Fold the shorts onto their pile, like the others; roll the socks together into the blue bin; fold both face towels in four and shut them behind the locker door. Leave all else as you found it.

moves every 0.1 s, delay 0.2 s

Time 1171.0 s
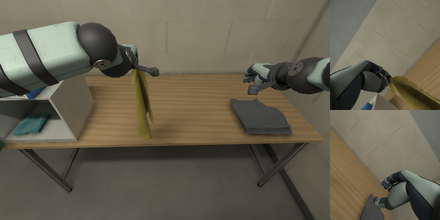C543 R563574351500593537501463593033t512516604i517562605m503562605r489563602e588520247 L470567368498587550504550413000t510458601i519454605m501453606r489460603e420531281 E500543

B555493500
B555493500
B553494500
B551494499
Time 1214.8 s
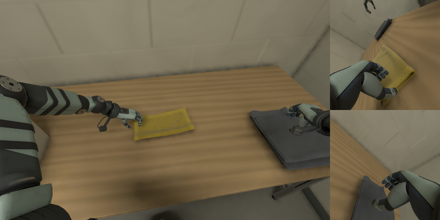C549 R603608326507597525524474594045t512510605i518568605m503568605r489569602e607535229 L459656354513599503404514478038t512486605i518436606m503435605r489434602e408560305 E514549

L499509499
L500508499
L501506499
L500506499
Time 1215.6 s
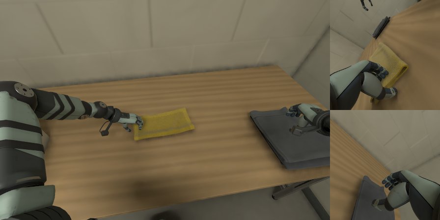C549 R603608326507597525524474594045t512510605i518568605m503568605r489569602e607535229 L459663354514599503404514478038t512486605i518436606m503435605r489434602e409565307 E514549

hold
Li500499500
hold
L499503498
hold
Lt500498500i500501500r500504500
L500503499t501492499i500505499m500502500r500507500
L501502499t501482496i500511498m500505499r500506500
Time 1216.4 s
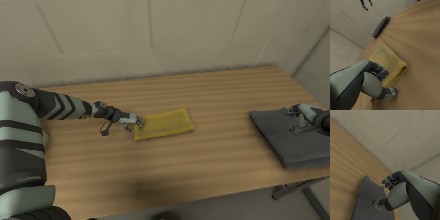C549 R603608326507597525524474594045t512510605i518568605m503568605r489569602e607535230 L459663355513599504403514478038t512486605i518435606m503435605r489435602e409566308 E514549

Lt503469491i499517496m500509498r500504500
L501501499t503473490i499516496m500510498r500503500
Lt503474488i499518494m500511497r500505500
L500501498i500515494m500510497r500505500
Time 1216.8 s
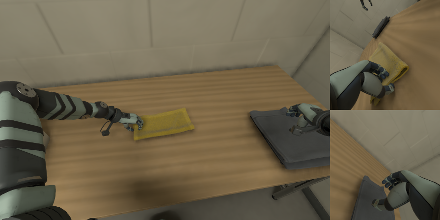C549 R603608326506597525524474594045t512510605i518568605m503568605r489569602e607535230 L459663355513599503403514478017t513471602i518444604m503440604r489441602e409566308 E514549

Lt502487494i500514496m500508498r500505500
L500501499t502485493i500516495m501507499r500504500
L500501499t501488494i500515495r500504500
L500502499t502484492i499517494m501507498r500504500
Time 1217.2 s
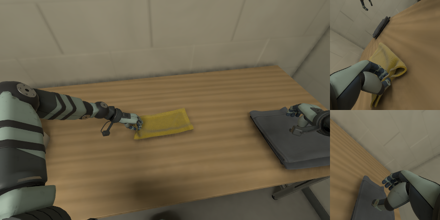C549 R603608326507597525524474594045t512510605i518568605m503568605r489569602e607535230 L460663355514599504404514478001t514461599i517447604m503447603r489447602e410566308 E514549

L500502499t501486493i499515495r500504500
L501502498t502480489i499519492m500509497
Lt503479488i500520492
L500502499t503477487i500521491m500509497r500502500
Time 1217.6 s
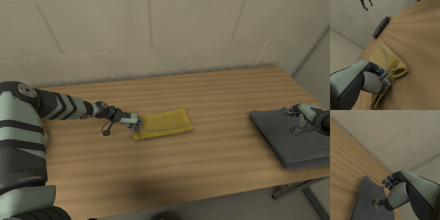C549 R603608326506597525524474594045t512510605i518568605m503568605r489569602e607535230 L460663355514599504404514478000t514461600i516449605m504449604r489451602e410566308 E514549

L501502499t503477486m500510496r500502500
Lt503476485i498522490r500502500
Lt503475485m500510496r500502500
Lr500502500
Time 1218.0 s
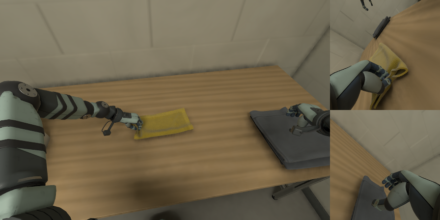C549 R603608326507597525524474594045t512510605i518568605m503568605r489569602e607535230 L461663355514599504404514478000t515461601i518449605m504451604r489453602e410566308 E514549

Li498522490r500502500
Lt502474484i497523490m501510496r500502500
Li498523489
Li498524489r500502499
Lt503473483m500510495r500502499
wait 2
L499501498i498524488m501511495r500502500
L500498499
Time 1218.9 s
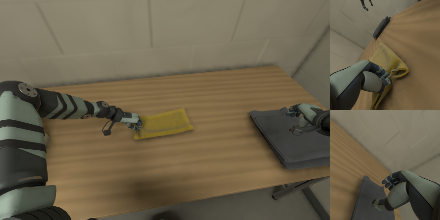C549 R603608326507597525524474594045t512510605i518568605m503568605r489569602e607535230 L461663355514599504404514478000t515462601i518450606m503453605r489456602e410566309 E514549

L501495499499500502500t503472482
L502492499
L502489499500500502500
L502487499500500502500
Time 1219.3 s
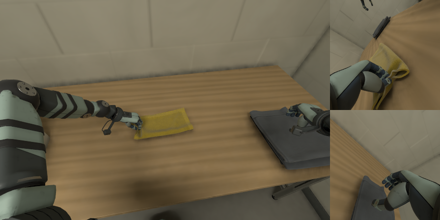C549 R603608326507597525524474594045t512510605i518568605m503568605r489569602e607535230 L461662355513599503403513478000t515461602i518450606m504453605r489458602e411565308 E514549

L503487499500500502500
L502489500i499525488
L501491500500500501500
L501493499e499498499
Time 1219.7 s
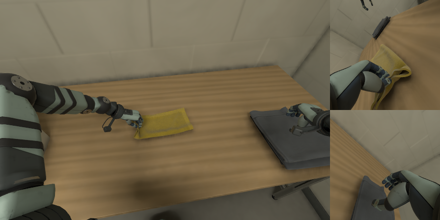C549 R603608326507597525524474594045t512510605i518568605m503568605r489569602e607535229 L462657355510599503403510478000t515461602i518450606m504453605r489458602e411560308 E514549

hold
Lr500501500
hold
hold
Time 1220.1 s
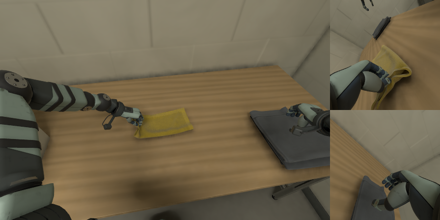C549 R603608326506597525524474594045t512510605i518568605m503568605r489569602e607535229 L463654355509600502403509478000t515460601i517450606m504453605r489458602e411558307 E514549

hold
L502496500500499501500
L504492500
L507487500500500501500
L509484501
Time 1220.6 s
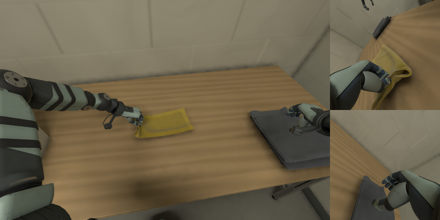C549 R603608326507597525524474594045t512510605i518568605m503568605r489569602e607535229 L464653355508600502403508477000t515460601i517450606m504453605r489458603e412557307 E514549

L512482502499500502500
L513482502
L515483502
L516484502500500501500
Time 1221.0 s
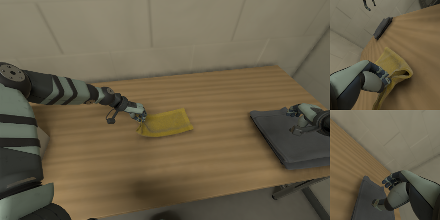C549 R603608326507597525524474594045t512510605i518568605m503568605r489569602e607535229 L468647356506600502403506477000t515460601i517450606m504454605r489459602e414553306 E514549

L517484503
L519485504
L519488504500499500500
L520490504
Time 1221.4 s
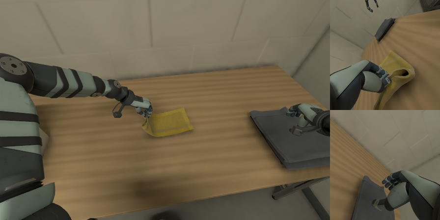C549 R603608326507597525524474594045t512510605i518568605m503568605r489569602e607535229 L475640358505600501403505477000t515460601i517450606m504454605r489459602e418549307 E514549

L521493503
L521495504
L521496504
L522497504
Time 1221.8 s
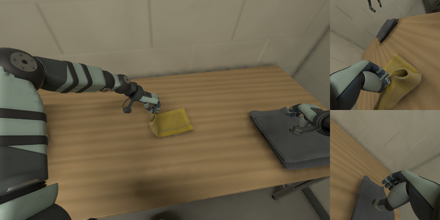C549 R603608326507597525524474594045t512510605i518568605m503568605r489569602e607535229 L484636360505600501403505476000t515460601i517450606m504454605r489459602e424547308 E514549

L522499504
L522500504500499499500
L521503504
L520507504
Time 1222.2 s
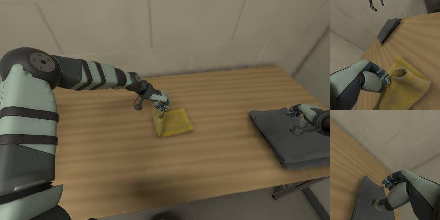C549 R603608326507597525524474594045t512510605i518568605m503568605r489569602e607535229 L494636362505600501403505476000t515460601i517450606m504454605r489459602e430548310 E514549

L519510504
L519512503501500500500
L518513503
L517512503
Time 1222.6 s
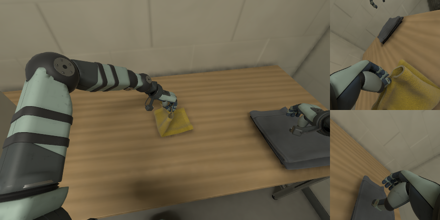C549 R603608326506597525524474594045t512510605i518568605m503568605r489569602e607535229 L503639364505600501403505475000t515460601i517450606m504454605r489459602e438552313 E514549

L516512503500499500500
L515513503
L514514503
L514514503
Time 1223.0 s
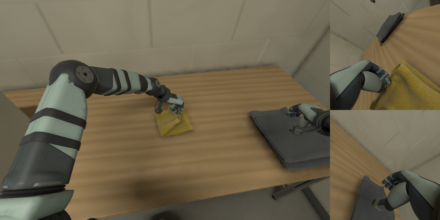C549 R603608326506597525524474594045t512510605i518568605m503568605r489569602e607535229 L510645366505600501403505475000t515460601i517450606m504454605r489459602e445558315 E514549

L513513502
L511513502
L509512502500500501500
L508511501500499502500
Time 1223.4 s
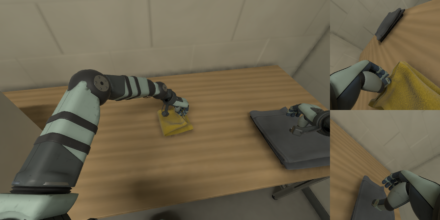C549 R603608326506597525524474594045t512510605i518568605m503568605r489569602e607535229 L516651367505600501403505474000t515460601i517450606m504454605r489459602e451564316 E514549

L507509500500499502500
L505507500500500502500
L503506500499500502500
L502504500
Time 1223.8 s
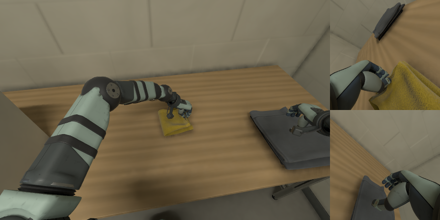C549 R603608326506597525524474594045t512510605i518568605m503568605r489569602e607535229 L520656368502600501404502474000t515460601i517450606m504454605r489459602e456569316 E514549

L500502500500500501500
L499500499
hold
hold
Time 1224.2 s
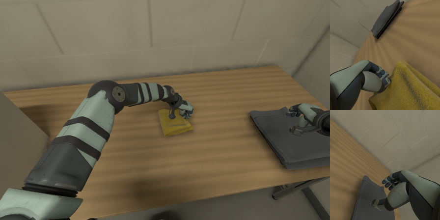C549 R603608326506597525524474594045t512510605i518568605m503568605r489569602e607535229 L521658369500600500404500474000t515460601i517450606m504454605r489459602e459572316 E514549

hold
hold
L498499499
hold
L498499499
L498499499
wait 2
Lt503475485i499524489r500499500
L500499499t500488494i500515494m500505497r500496500
L501499500t498504501i500505498m499499500r500493500
L502499500t498509503i500502499m499498500
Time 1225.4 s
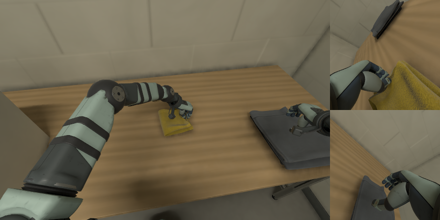C549 R603608326506597525524474594045t512510605i518568605m503568605r489569602e607535229 L521658369500600500403500474000t515460601i517450606m504453605r489459602e459572316 E514549

L502499499t497514503i499498499m500495500r500492500
L502499499i500500499m500497500r500497500
L502498500t499508501i500496500m500496500r500495500
L502498500t500502500i500498500m500499500r500498500
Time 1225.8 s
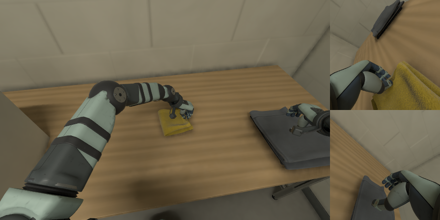C549 R603608326506597525524474594045t512510605i518568605m503568605r489569602e607535229 L522658369500600500404500474005t513468604i518451605m503451605r489451602e460572316 E514549

L502499500500500499500t500503500i500495500m500496500r500495500
L502499500t501500500i500498500m500498500r500498500
L503499500501500499500t500504500i500495500m500495500r500496500
L503499500t500501500i500498500m500498500r500499500
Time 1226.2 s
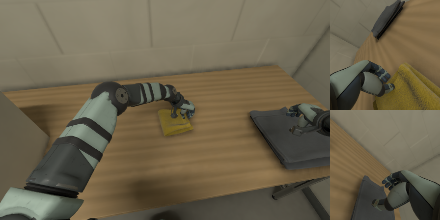C549 R603608326506597525524474594045t512510605i518568605m503568605r489569602e607535229 L523658369500600500403500474015t512475605i518448605m503448605r489447602e461573316 E514549

L503498500500500499500t500504500i500495500m500496500r500496500
L502498500t500501500i500499500m500499500r500498500
L502499499500500499500t500505500i500496500m500496500r500495500
L502499499t500502500i500499500m500499500r500499500
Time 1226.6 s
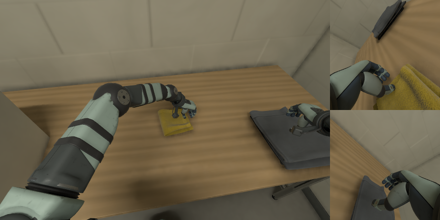C549 R603608326506597525524474594045t512510605i518568605m503568605r489569602e607535229 L525657370501600501404501474021t512477605i518444605m503444605r489444602e462574316 E514549

L502498500t500505500i500496500m500496500r500496500
L502497500501500499500t500501500i500499500m500499500r500499500
Lt500504500i500496500m500496500r500496500
L500497499500500499500t500501500i500499500m500499500r500499500
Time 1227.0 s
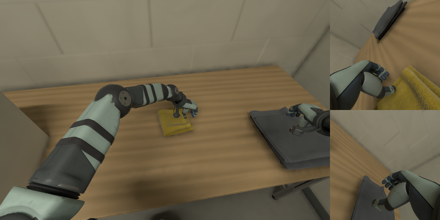C549 R603608326506597525524474594045t512510605i518568605m503568605r489569602e607535229 L527657370502600501404502474029t512482605i518440605m503440605r489439602e463575316 E514549

L499495499500500499500t500504500i500496500m500495500r500496500
L499492499500500498500t500507500i500493500m500493500r500493500
L498487499501500498500t500510500i500490500m500490500r500490500
L498483498501500497500t500501500i499500500m501500500r501500500
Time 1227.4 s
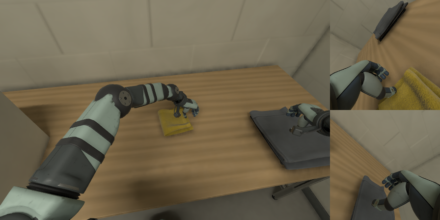C549 R603608326506597525524474594045t512510605i518568605m503568605r489569602e607535229 L527656370503600501404504474033t512484605i518438605m503438605r489437602e462574316 E514549

L497484498501500497500t500501500i499500500m501500500r501500500
L497486498501500497500t500501500i500499500m500499500r500499500
L495488498501500496500t500505500i500495500m500495500r500495500
L492489498501500496500t500501500i501499500m500499500r500499500
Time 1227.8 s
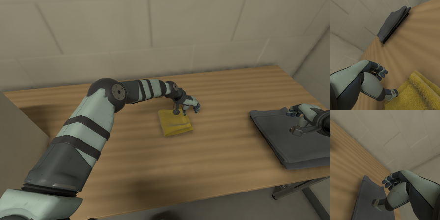C549 R603608326506597525524474594045t512510605i518568605m503568605r489569602e607535229 L527650370507600502404508474044t512489605i517433605m504432605r490432603e459570316 E514549

L490489497501500496500t500502500i500498500m500498500r500498500e483496502
L488489496501500496500e483494501
L486490495501500496500i500499500e483493500
L485490495501500497500m499500500r500500499e482494500
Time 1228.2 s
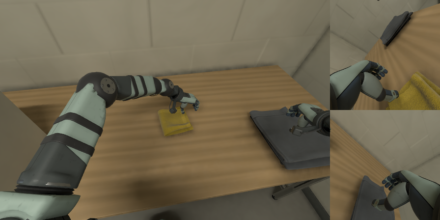C549 R603608326506597525524474594045t512510605i518568605m503568605r489569602e607535229 L525646370513599504404513474050t512492605i518430605m504429605r490429603e453566316 E514549

L483491495501500497500e481495500
L482492494501500496500r500501500e480495499
L482494494501500496500t501499500i500501500m500501500e482496499
L483495495500501497500
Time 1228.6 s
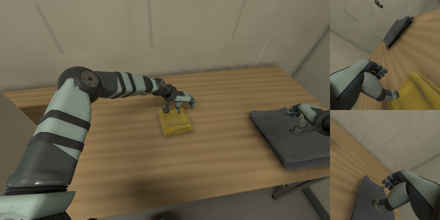C549 R603608326506597525524474594045t512510605i518568605m503568605r489569602e607534229 L519641368518598506405519474052t512493605i518429605m503429605r490428602e445562316 E514549

L485497496500501498500
L489498496500500498500
hold
hold
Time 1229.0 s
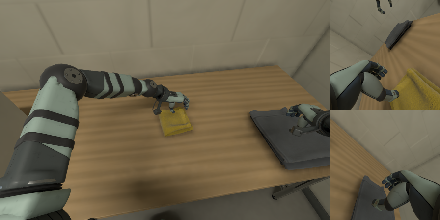C549 R603608326506597525524474594045t512510605i518568605m503568605r489569602e607535229 L512640366522597506406523475050t513492605i518429605m503429605r490429602e437560315 E514549

hold
L499499499
L498499499
L493500499501500498500
L487501498502500496500t500499500i500501500m500501500r500501500
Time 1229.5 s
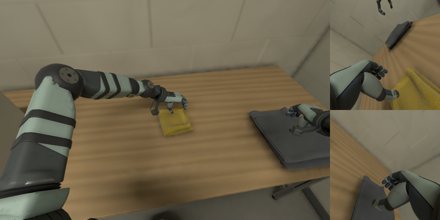C549 R603608326506597525524474594045t512510605i518568605m503568605r489569602e607535229 L511640366523597506406524475050t513492605i518429605m503429605r490429602e436560315 E514549

L480502498502500494500t500495500i500503500
L476503498502501491500t500499500i500501500
L475506497502501490500t500496500i500503500m500502500r500501500
L475509496503501489500t499500500i500501500r500502500
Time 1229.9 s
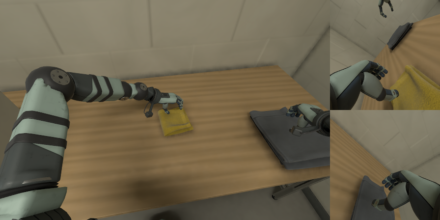C549 R603608326506597525524474594045t512510605i518568605m503568605r489569602e607535229 L505640366530595508408531475047t513490605i518431605m503430605r490430602e430561315 E514549

L478511496503501489500t500496500i500502500
L480513496503501490500t500500499m500501500
L483515496502500491500t500500499r500501500
L486518495502500491500t500501500m500502500r500502500
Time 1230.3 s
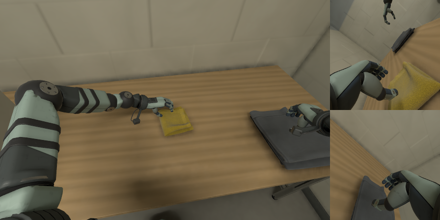C549 R603608326506597525524474594045t512510605i518568605m503568605r489569602e607535229 L496644365545589512414546478043t513488605i518433605m503432605r490431602e420569313 E514549

L490518496502500492500
L493516497502500494500r500501500
L497512498
L500510499500500499500
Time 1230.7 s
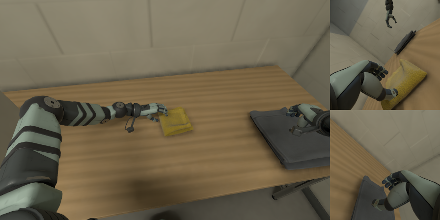C549 R603608326506597525524474594045t512510605i518568605m503568605r489569602e607535229 L491652363555582514420557480043t513488604i518433605m503433605r490433602e416581312 E514549

L501508499
L500508499
L500507499
L501506499
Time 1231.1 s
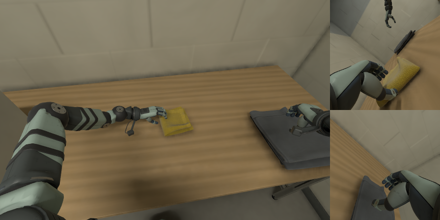C549 R603608326506597525524474594045t512510605i518568605m503568605r489569602e607535229 L490656363557581514421559480042t513488605i518433605m503434605r490433602e416587312 E514549

L501505499
L501504499
L501502499
L501501499
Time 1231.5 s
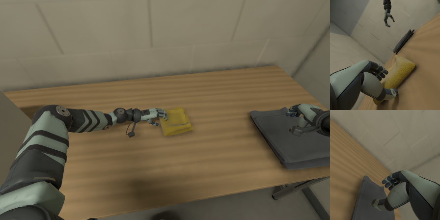C549 R603608326507597525524474594045t512510605i518568605m503568605r489569602e607535229 L491659363557581514421559480042t513488605i518433605m503434605r490433602e418590312 E514549

hold
hold
L500501499t500498500i500502500m500502500r500502500
L502501500t500495500i500503500r500503500
L502501500t501483497i500510499m500505499
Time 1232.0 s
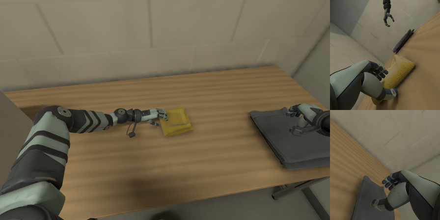C549 R603608326507597525524474594045t512510605i518568605m503568605r489569602e607535229 L491660363557581514421559480042t513488605i518433605m503434605r490433602e418590312 E514549

L502501500t502477495i500513498m500507499r500504500
L502500499t503470489i500518495m501511497r500507500
L503500499t499507502i500498501m500500501r500502500
Lt499510503i500497501m500498501r500502500
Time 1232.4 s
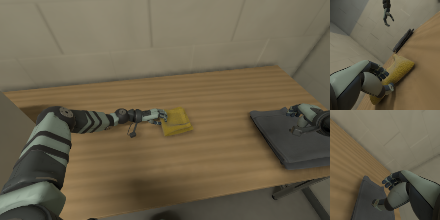C549 R603608326506597525524474594045t512510605i518568605m503568605r489569602e607535229 L492661364557581514421558480016t514470602i518444604m503440604r490437602e419591312 E514549

L502500500t500502502i499503500m500500501r500504500
L502500500t501485496i500510498m500505499r500506500
L502501499t502480493i500512497m500507498
L502501500t502481492i500512496m500507498r500505500
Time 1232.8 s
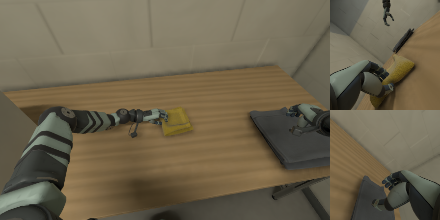C549 R603608326507597525524474594045t512510605i518568605m503568605r489569602e607535229 L493661364557581514421559480018t513473603i517444605m503441605r490442603e420592312 E514549

L502500500t502488495i499511497r500504500
L502500499t502490496i499509497
L502501499t503487494i499511496m500504499r500503499
L502501500t504480490i499515494m500507498
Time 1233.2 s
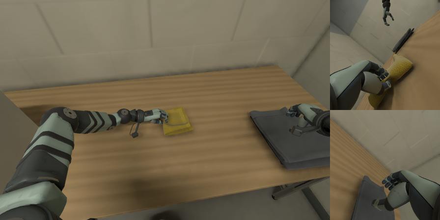C549 R603608326506597525524474594045t512510605i518568605m503568605r489569602e607535229 L494662364557581514421559480006t512465601i518447605m503446604r490447603e421592312 E514549

L502501500t504482491i499515495m500506498
Lt504483492i499514495r500502500
Lt503486494i500513496m501505499
Lt504482492i500515495m501506499r500503500
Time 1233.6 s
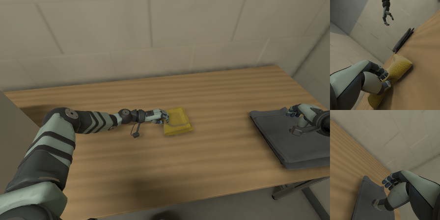C549 R603608326506597525524474594045t512510605i518568605m503568605r489569602e607535230 L495662364557581514421559480005t512465601i517447605m503447604r490448602e422593313 E514549

Lt505475486i499520492m501509497
Lt505473484i498521491
L500501499t505472483m500510496r500503499
Li499522490
Li496521491r500504499
hold
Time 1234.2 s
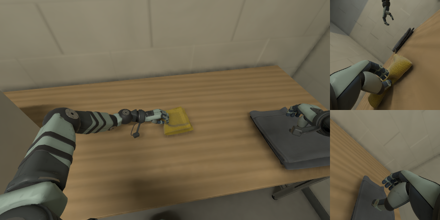C549 R603608326506597525524474594045t512510605i518568605m503568605r489569602e607535230 L495662365557581514421559480004t513464602i521448605m504447605r489449603e422593313 E514549

Lt505472483
Li498522490m500511496
Lt506471483
hold
Lt506471482i498523490r500504499
Lm501511495
hold
L500496500t506470482
L500492500
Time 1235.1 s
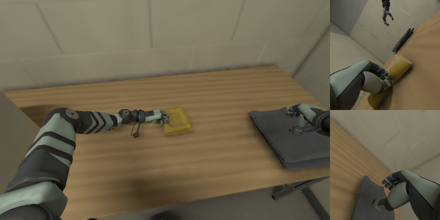C549 R603608326506597525524474594045t512510605i518568605m503568605r489569602e607535230 L495662365557581514421559480004t512464602i518448606m503448605r489451603e422593313 E514549

L501486499i498524489
L502481499
L503477500m501512495r501504499
L504476500t506470481
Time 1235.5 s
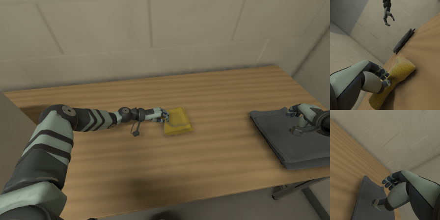C549 R603608326507597525524474594045t512510605i518568605m503568605r489569602e607535229 L496658364557581514421558480004t512464602i518448606m503448605r489451603e421590313 E514549

L506476500e496485500
L508477501
L509477501
L510477502500500501500
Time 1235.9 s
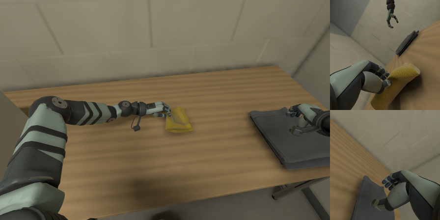C549 R603608326506597525524474594045t512510605i518568605m503568605r489569602e607535229 L498648365557581514421559480004t512464602i519448606m504448605r489452603e419582313 E514549

L511477502
L512477501
L510477501500499500500
L508477501500497500500
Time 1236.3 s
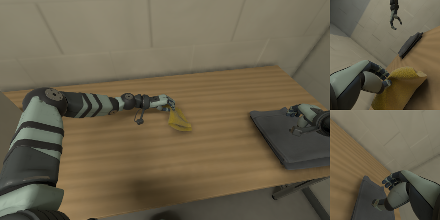C549 R603608326506597525524474594045t512510605i518568605m503568605r489569602e607535229 L503639366556582514421558480004t512464603i519448606m504449605r489452603e420575313 E514549

L507477500500495500500
L507476500500493499500
L506476500501492499500
L505476500501492499500
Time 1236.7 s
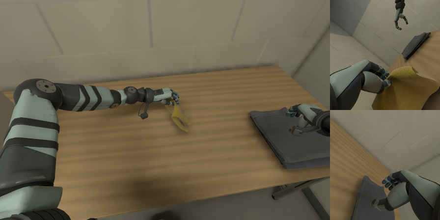C549 R603608326506597525524474594045t512510605i518568605m503568605r489569602e607535229 L507629367555582517422558476004t512464602i519448606m504448605r489452603e420568313 E514549

L504477500500493499500
L504480499500494499500
L503484499500496500500
L501489499500497500500
